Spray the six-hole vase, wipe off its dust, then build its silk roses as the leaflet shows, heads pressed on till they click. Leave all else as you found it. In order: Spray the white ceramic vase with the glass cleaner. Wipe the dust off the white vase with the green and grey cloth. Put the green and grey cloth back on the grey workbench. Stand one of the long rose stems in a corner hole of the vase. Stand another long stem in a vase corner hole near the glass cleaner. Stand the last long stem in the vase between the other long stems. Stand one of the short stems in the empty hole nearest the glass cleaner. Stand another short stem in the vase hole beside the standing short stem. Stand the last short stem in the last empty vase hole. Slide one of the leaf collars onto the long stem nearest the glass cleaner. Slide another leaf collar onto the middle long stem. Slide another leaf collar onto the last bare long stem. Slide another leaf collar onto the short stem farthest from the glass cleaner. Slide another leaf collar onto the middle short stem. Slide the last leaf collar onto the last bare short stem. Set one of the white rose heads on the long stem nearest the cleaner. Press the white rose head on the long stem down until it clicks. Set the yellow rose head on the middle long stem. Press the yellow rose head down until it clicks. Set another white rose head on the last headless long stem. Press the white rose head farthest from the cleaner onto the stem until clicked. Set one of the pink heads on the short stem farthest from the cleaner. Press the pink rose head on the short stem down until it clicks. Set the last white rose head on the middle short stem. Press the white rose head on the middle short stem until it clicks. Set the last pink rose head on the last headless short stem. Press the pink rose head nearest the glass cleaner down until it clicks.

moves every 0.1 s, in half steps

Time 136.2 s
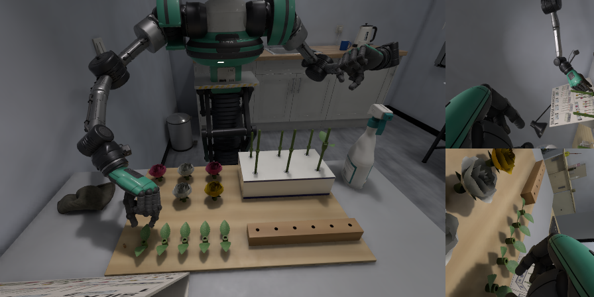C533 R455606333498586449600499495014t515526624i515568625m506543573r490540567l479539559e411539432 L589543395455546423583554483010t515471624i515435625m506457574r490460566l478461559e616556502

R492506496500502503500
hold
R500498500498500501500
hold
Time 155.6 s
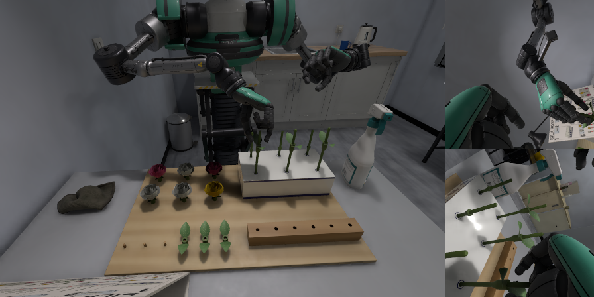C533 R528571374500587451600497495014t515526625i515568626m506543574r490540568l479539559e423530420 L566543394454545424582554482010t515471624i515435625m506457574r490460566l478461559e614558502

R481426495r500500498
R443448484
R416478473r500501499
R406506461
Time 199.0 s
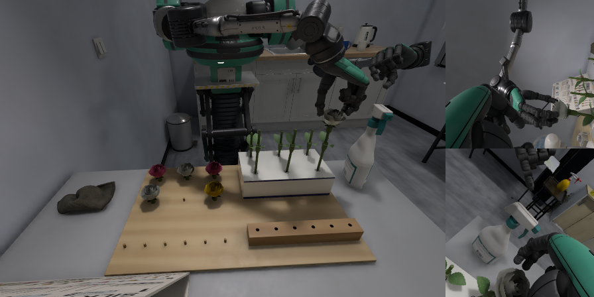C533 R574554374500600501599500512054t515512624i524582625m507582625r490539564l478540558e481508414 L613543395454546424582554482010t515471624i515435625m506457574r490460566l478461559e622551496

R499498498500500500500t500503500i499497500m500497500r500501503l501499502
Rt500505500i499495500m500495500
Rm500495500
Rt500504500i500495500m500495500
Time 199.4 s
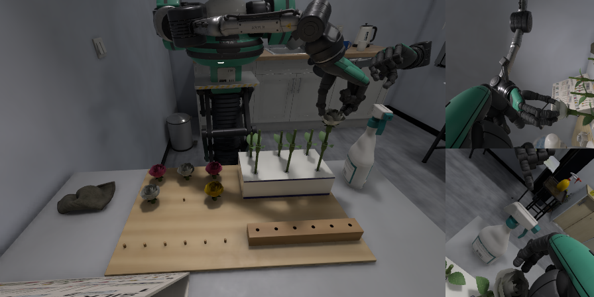C533 R574554374500600501599500512045t515516624i523577625m507577625r490540566l479539560e482507414 L613543395454546424582554482010t515471624i515435625m506457574r490460566l478461559e622551496

Rt500504500i500495500m500495500
Rt500504500i500495500m500496500
Rt500504500
Rt501507499i500497499m500496499r500500499l500500499
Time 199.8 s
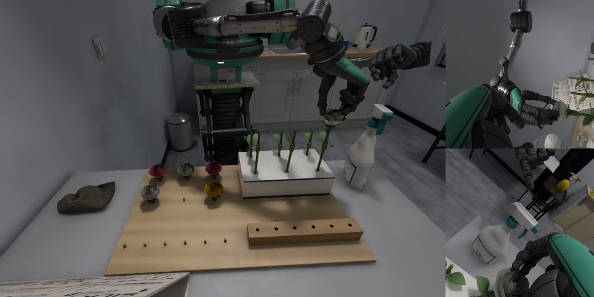C533 R574554374500600501599500512038t515519624i523572625m507573625r490540566l479539560e482507414 L613543395454546424582554482010t515471624i515435625m506457574r490460566l478461559e622551496

Rr500501498l500500498
R500506500t501507499i500496500m500495499
R500512500t500506499i500497500r500501498l500501498
R500516500r500500498
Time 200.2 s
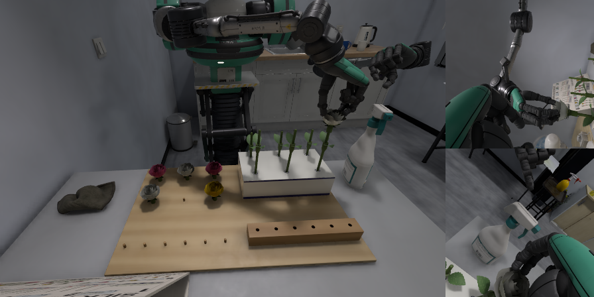C533 R574555374500600500599500512036t515521624i524571625m507573625r490541564l478539557e482508414 L613543395454546424582554482010t515471624i515435625m506457574r490460566l478461559e622551496

R500520500l500501498
R499518498i500499500r500500498
hold
hold
hold
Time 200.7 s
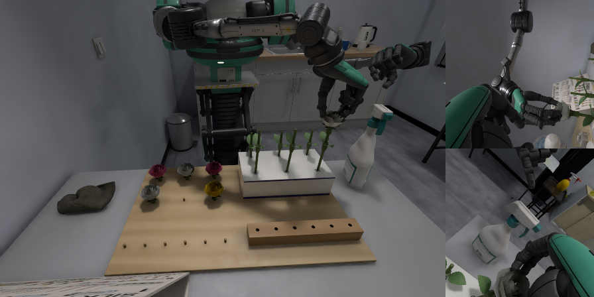C533 R574556374500600500599500512036t515520624i524571625m507573625r490541562l478540556e482508414 L613543395454546424582554482010t515471624i515435625m506457574r490460566l478461559e622551496

R500506500t500503500m500498500 L455500496
R500498500t500499500i500499500m500499500 L410500494e478524523
R500482500i500501500m500501500 L388500496500498500500e476524527
R494464499t500498500i500502500m500502500 L395500498e479520522
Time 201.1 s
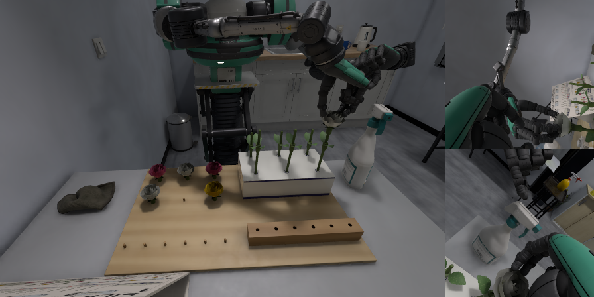C533 R575555374499600501599501512037t515519624i524570625m507573626r490541562l478540556e482508414 L601543394454546424583554483010t515471624i515435625m506457574r490460566l478461559e618554500

R467456501t500495500i500507500m500506500r500500501l500500501 L433498501498500501500e486512511
R436460501t500490500i500512500m500510500r500500502l500500502
R410474501t500486500i500515500m500514500r500499503l501499503
R396488500t500490500r500500502
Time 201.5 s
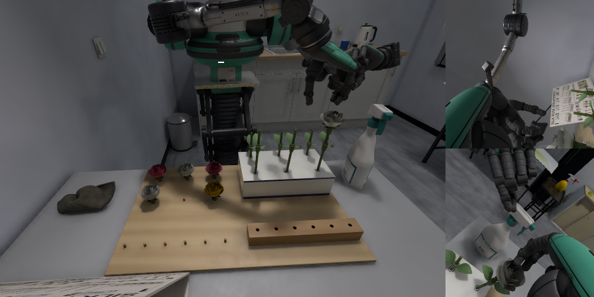C533 R563547374500600500599500512057t515511624i524582625m507583626r490541564l478540558e468505410 L590543394454545423582554483010t515471624i515435625m506457574r490460566l478461559e616556501

R389496501i500506500r500500502l500500501e386502490
R389498501l500500501e389500501
R390498502i500501500r500500501e400504507
R390498502e403506515
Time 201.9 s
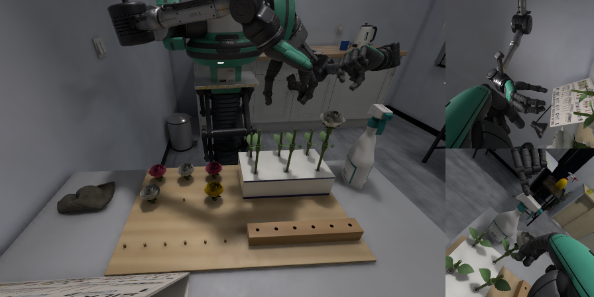C533 R542546374500600500599500512068t515505624i524588625m507589626r490541565l478539559e444506409 L589543394454545424582554483010t515471624i515435625m506457574r490460566l478461559e617556501

R390498502e408504521
R388502502e411508527
R389502501e411506534
R392514501498502501500
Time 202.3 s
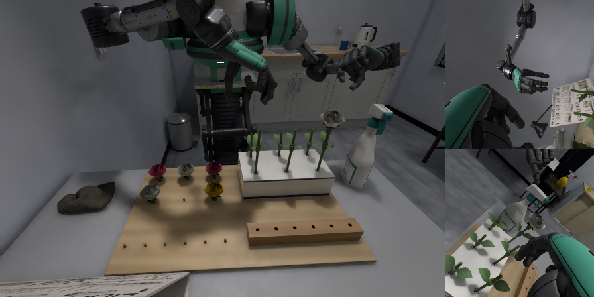C533 R516546374500600500599500512068t515505624i524588625m507589626r490540566l479539559e424507415 L589543394454545424582554483010t515471624i515435625m506457574r490460566l478461559e617556501

R409538500491508502500
R429568496484514503500
R455592496478518502500
R475604495476520502500e463524530
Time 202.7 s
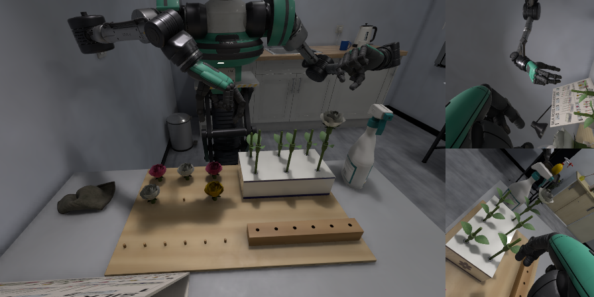C533 R501559373499599489600502503068t515505624i524588625m507589626r490540566l479539559e410512423 L589543394454545423582554483010t515471624i515435625m506457574r490460566l478461559e617556501

R485608494474520503500
R486608493473520502500
R488610495473520502500
R489606496473520502500
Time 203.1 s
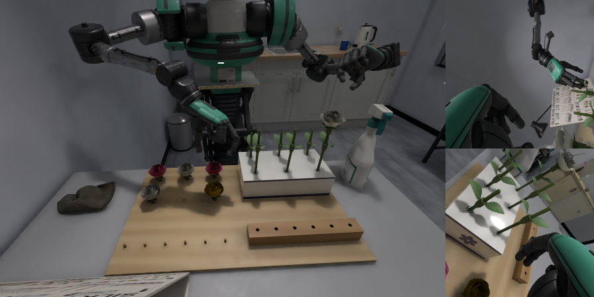C533 R497582370494595471599502487068t515505624i524588625m507589626r490540566l479539559e405518428 L590543394454545423582554483010t515471624i515435625m506457574r490460566l478461559e617556501

R492586496477516501500
R493562498483510501500
R496532498490506500500
hold
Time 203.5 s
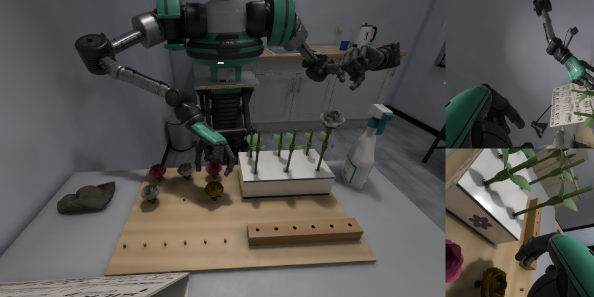C533 R496596370491591460598500478068t515505624i524588625m507589626r490540566l479539559e405526430 L589543394454545423582554483010t515471624i515435625m506457574r490460566l478461559e617556501

hold
R500500500
R500504497
R500522490
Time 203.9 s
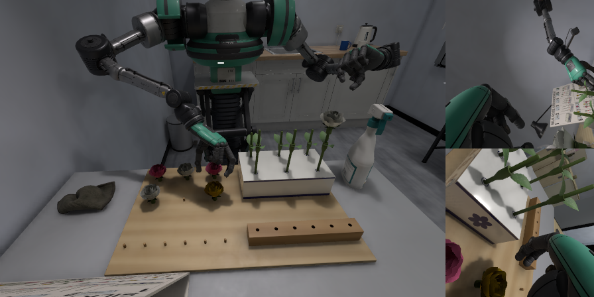C533 R496597369491591459598500478068t515505624i524588625m507589626r490540566l479539559e405526430 L589543394454545423582554483010t515471624i515435625m506457574r490460566l478461559e617556501

R502542483501500502500t500504500i500497500m500497500
R502552483t500506500i500495500m500495500
R500548487t500506500i500495500
R498538494t500505500i500495500m500495500
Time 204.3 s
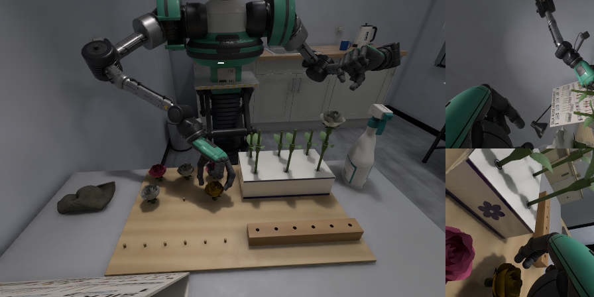C533 R496607366490591460598501478058t515511624i524584625m507584626r490540566l479539559e409530428 L590543394454545423582554483010t515471624i515435625m506457574r490460566l478461559e617556501

R499524498t500504500i500495500m500495500e509508498
R500512500t500504500i500495500m500495500e506502498
Rt500504500i500495500m500494499e502500499
Rt500504500i500495500m500494499
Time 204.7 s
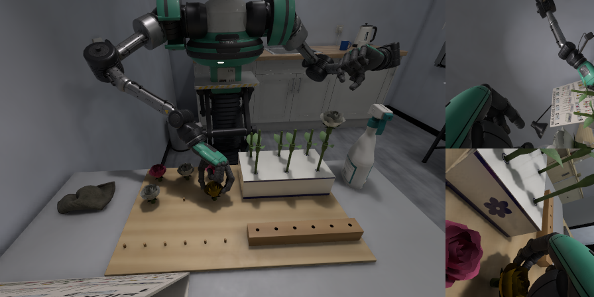C533 R496610366490591460598501478048t515515624i524578625m507578625r490540566l479539559e410531428 L589543394454545423582554483010t515471624i515435625m506457574r490460566l478461559e617556501

Rt500504500i500495500m500495500
Rt500501500i500499500m500499500
Rt500508499i499498499m500498499r500500499l500500499
Rt501513498i499495499m500495498r500500497l501500497
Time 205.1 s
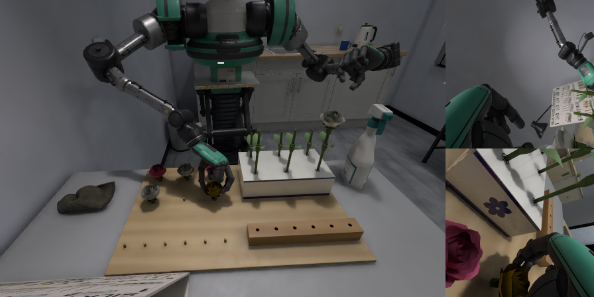C533 R496609366490591460598501478047t515515624i524577625m507577625r490540566l479539559e410531428 L590543394454545423582554483010t515471624i515435625m506457574r490460566l478461559e617556501

Rt501515498i499494499m499494498
Rt501515498i500492499m499492498r500500497
Rr500500497l501500498
Rl500500498
R500498500t501517497i499491499m500491498r500500497l500500498
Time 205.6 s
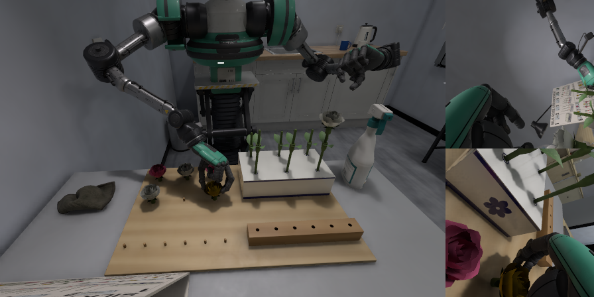C533 R496609366490591460598501478045t515517624i524576625m506576625r490540561l479539555e410531428 L589543394454545423582554483010t515471624i515435625m506457574r490460566l478461559e617556501

R500488500t502527494i498486498m500486497r500500497l500500498
R501474502t502531492i498484497m500484496l500501498
R501450502t502532492i498483497r499501498l500501498
R500428500t502532491m500484495l500501498
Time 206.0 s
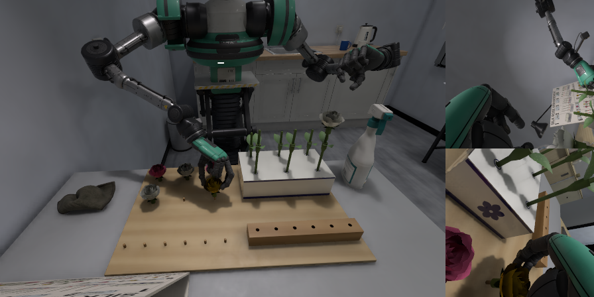C533 R496604366490591460598501478043t515517624i524575625m506575625r490540558l479540553e409529428 L589543394454545423582554483010t515471624i515435625m506457574r490460566l478461559e617556501

R504410499500496500500r500501498
R510398500500490500500r500501499l500501499
R514396499500480500500
R520398499500472500500e495444491
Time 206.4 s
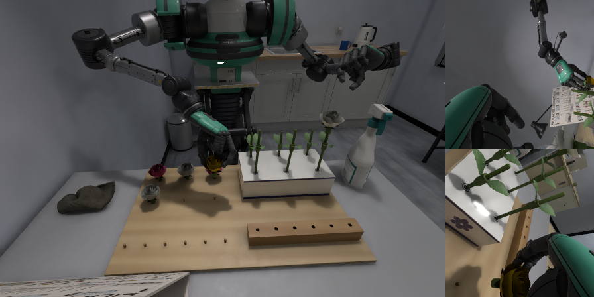C533 R498583366493591459599501486043t515517624i524575626m506576625r490542557l478541551e406520428 L589543394454545423582554483010t515471624i515435625m506457574r490460566l478461559e617556501

R523396499500466500500r500501499e503448487
R526398500501464502500
R537404501500466500500
R551410502502468499500
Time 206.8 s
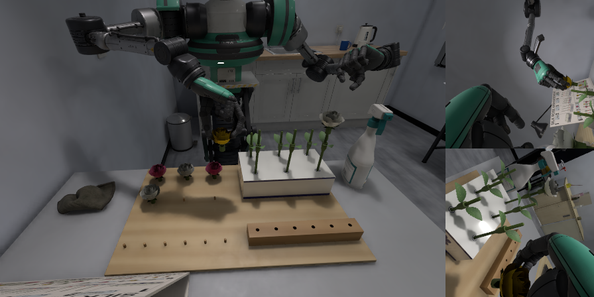C533 R504562366504591458599501511043t515517624i524575626m507576625r490542556l478541551e408511424 L589543394454545423582554483010t515471624i515435625m506457574r490460566l478461559e617556501

R570430507502474499500
R587452511500482500500t502524495i499488498m499488497r499501499l500501499
R598474515500490500500t501523495e568484460
R602492517m500488497e575484462
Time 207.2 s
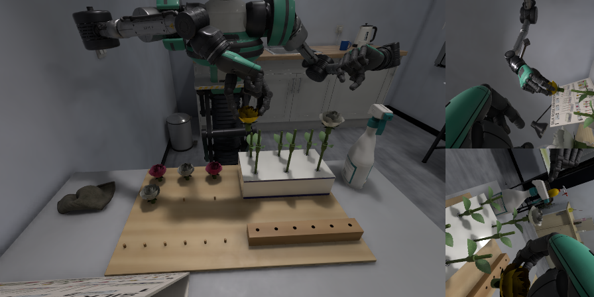C533 R522551368510591460597501526043t515517624i524575626m506576625r490543555l478542551e420508417 L589543394454545423582554483010t515471624i515435625m506457574r490460566l478461559e617556501

R602502517t502524494e580490465
R602504517t502528493i498486497m500486496e580496471
R596506517t502530492i498484496m499484495e579496476
R584506514t503532491m499483495
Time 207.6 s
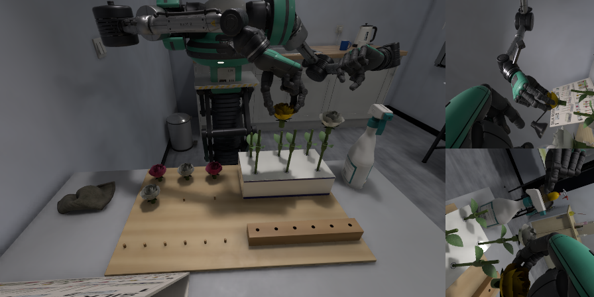C533 R543552372510591460597501526043t515517624i524575625m506576625r489543555l478542550e437506410 L589543394454545423582554483010t515471624i515435625m506457574r490460566l478461559e617556501

R554502510
R527500504
R507498502
hold
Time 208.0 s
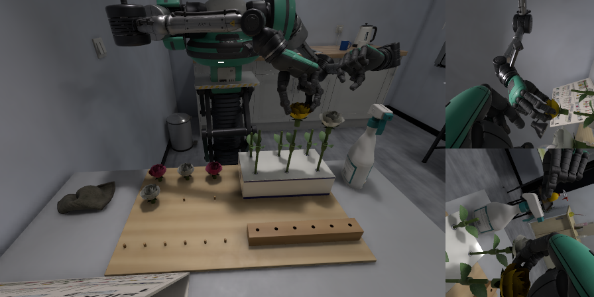C533 R551552373510591460597501525042t515517624i525574625m506576625r489543555l478542550e444506409 L590543394454545423582554483010t515471624i515435625m506457574r490460566l478461559e617556501

R500500500t502524495i498488498m500487497
Rt502523495i498489498m500488497
R500500500501498502500
R503506500505498506500
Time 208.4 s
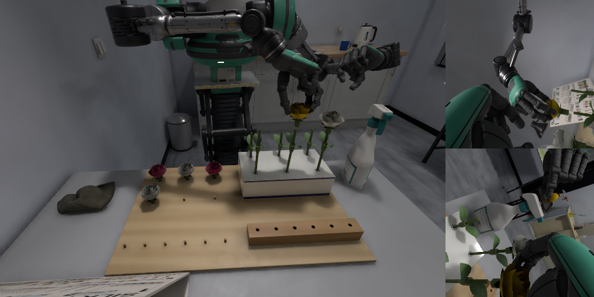C533 R551552373510591460597500526043t515517624i524575625m506576626r489543555l478542550e444506409 L589543394454545423582554483010t515471624i515435625m506457574r490460566l478461559e616556501

R508512501508500509500
R507514502t502526494i498487497m500486496
R501512502t502529493i498485497m500485495
R497514500t502532491i498484496m500484494
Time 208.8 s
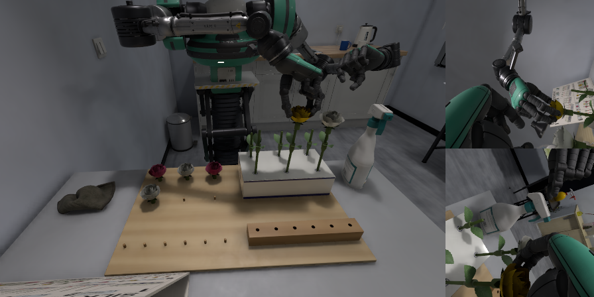C533 R553555374506593463596504526043t515517624i524575625m506576625r489543555l478542550e447506409 L590543394454545423582554483010t515471624i515435625m506457574r490460566l478461559e616556501

R497512500
R498510501500500503500t503532491m500484495
R500510500i498485497
hold
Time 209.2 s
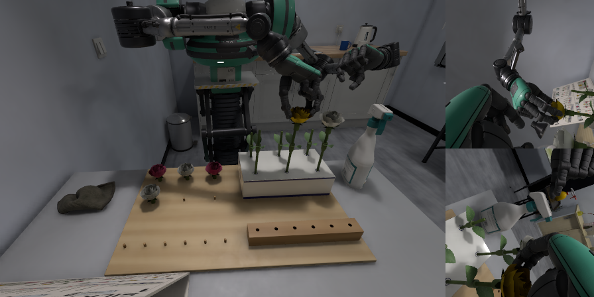C533 R552555374506593463596505526042t513517624i524574625m506575625r489543555l478542550e448507409 L589543394454545423582554483010t515471624i515435625m506457574r490460566l478461559e616556501

hold
hold
R497500500t506532491
R499492498
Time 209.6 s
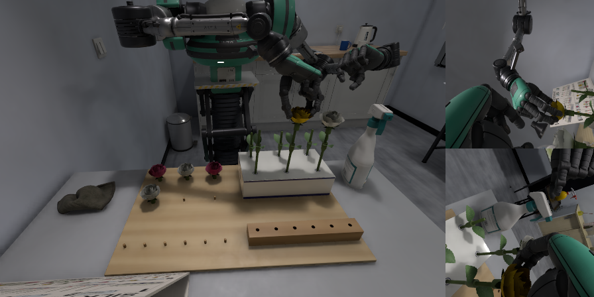C533 R552555374505593463596505526042t513517624i524574625m506576625r489543555l478542550e448507409 L589543394454545423582554483010t515471624i515435625m506457574r490460566l478461559e616556501

R500484497
R502480499t502524495i498488498m500488497
R500486500t501522495
Ri498488498
